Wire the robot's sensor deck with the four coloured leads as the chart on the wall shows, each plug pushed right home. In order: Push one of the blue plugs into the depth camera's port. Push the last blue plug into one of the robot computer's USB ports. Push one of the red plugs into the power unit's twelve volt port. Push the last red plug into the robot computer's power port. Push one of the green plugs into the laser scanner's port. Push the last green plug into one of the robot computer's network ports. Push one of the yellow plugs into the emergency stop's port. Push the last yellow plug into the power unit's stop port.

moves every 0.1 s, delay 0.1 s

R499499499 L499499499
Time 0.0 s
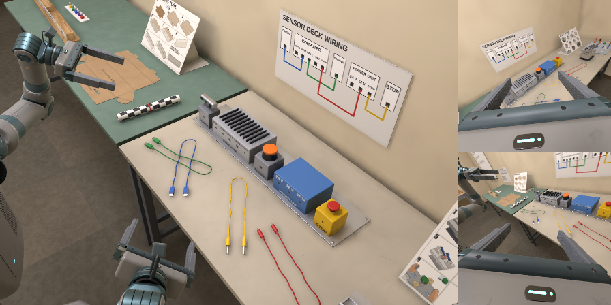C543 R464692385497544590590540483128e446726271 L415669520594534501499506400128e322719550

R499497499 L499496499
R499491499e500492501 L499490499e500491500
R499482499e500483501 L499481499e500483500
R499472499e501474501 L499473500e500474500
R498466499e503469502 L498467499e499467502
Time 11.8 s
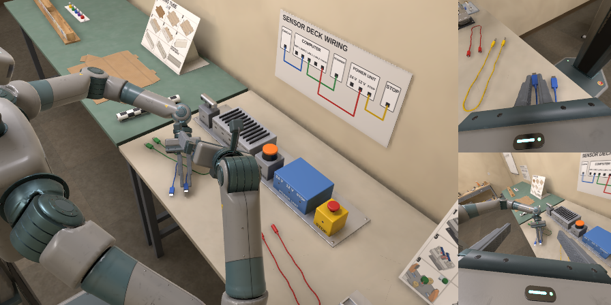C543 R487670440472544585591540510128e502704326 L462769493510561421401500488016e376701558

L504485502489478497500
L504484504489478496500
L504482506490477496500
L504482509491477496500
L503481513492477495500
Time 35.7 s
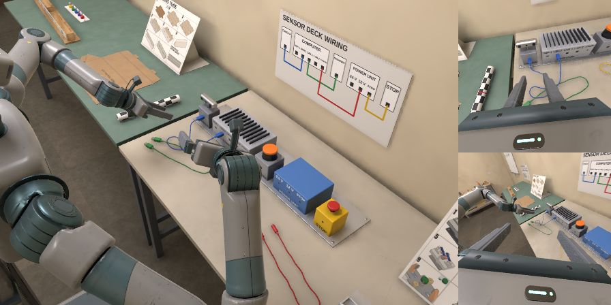C543 R487671441470544585591540511128e503703327 L441738561561565546560500420045e329670570

R502509511500493499500e504494505
R503512513500492499500e505493505
R504515515500491499500e506493506
R505518517501490498500e506492507
R507521518501489498500e507489507 L499499500
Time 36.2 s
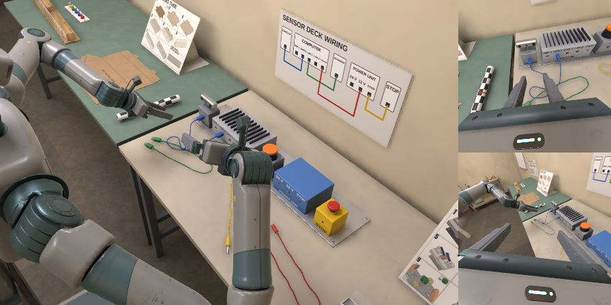C543 R488675446462545581590539520128e504701328 L441738561561565546560500420045e329670570

R510525519501490498500e507489507
R513529519501490498500e507489506
R515532519502491498500e507488507
R518536518502492498500e506489505
R521541516503494497500e506487505
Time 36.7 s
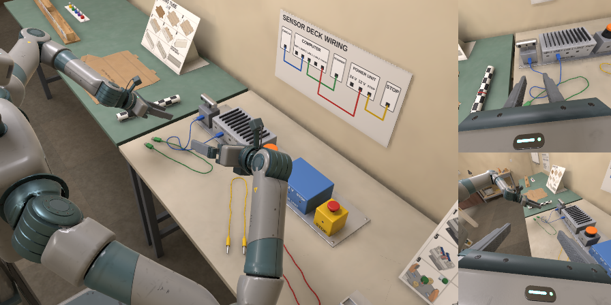C543 R493686454451544575586536535128e507697331 L441738561561565546560500420045e329670570

R525545513502495496500e506487505
R528548511502496495500e506486504
R531550507502498494500e506486505
R534553503502499493500e505486503
R537554499501500492500e505486504
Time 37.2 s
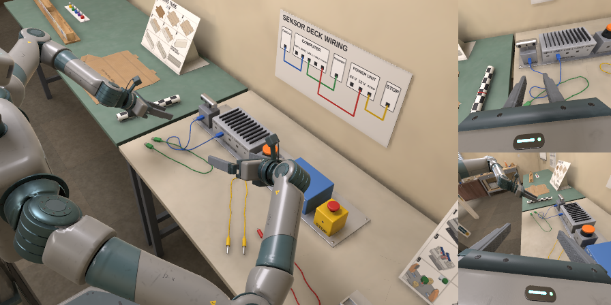C543 R503705460447544572585531543128e510691333 L441738561561565546560500420045e329670570

R539555494500501491500e504487503
R540554489500502490500e504487502
R540553485499503489500e503487500
R540550481499503489500e503487500
R539547478498502489500e503489502
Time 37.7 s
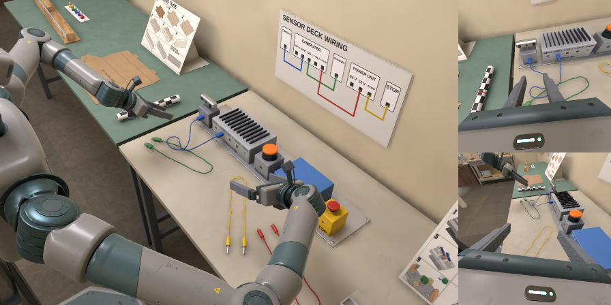C543 R520728458453549573588520543128e511686333 L441738561561565546560500420045e329670570

R537543476498502489500e503490502
R534538476497502489500e502491501
R531533476497502489500e502492501
R528527478497502491500e502493502
R523523479497501492500e501494501
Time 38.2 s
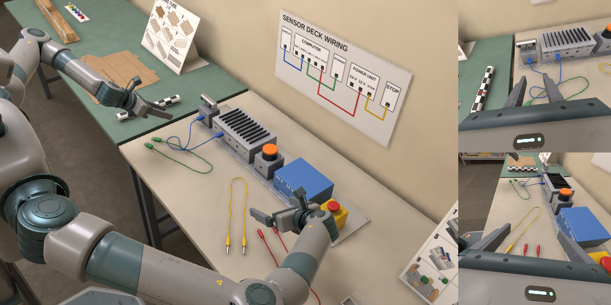C543 R535746449463557573591507540128e512682333 L441738561561565546560500420045e329670570

R519517483498501494500e501496502
R513512487498501495500e502497503
R507507492
hold
hold
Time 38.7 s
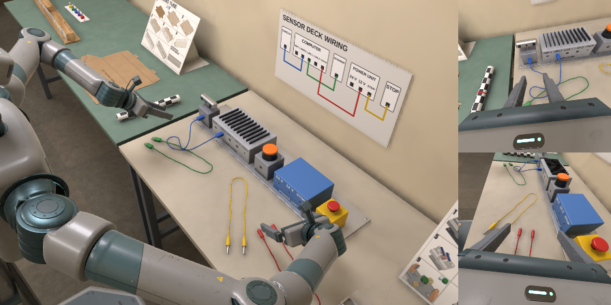C543 R543753442469562572592501539128e512680333 L441738561561565546560500420045e329670570

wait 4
R498498499
hold
hold
hold
R497509505500500500460
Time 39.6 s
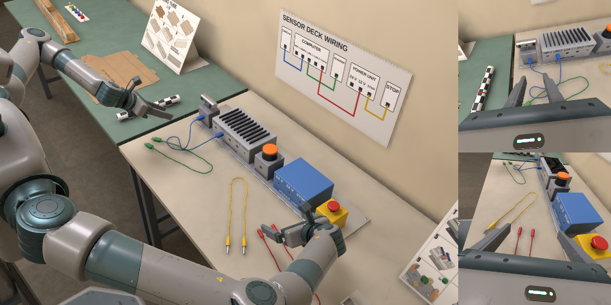C543 R543753442470563572592500539128e512680332 L441738561561565546560500420045e329670570

R494521511500500500460
R491532517500500500460
R491537519500500499460
R491537518501500499460
R492534517501500499480
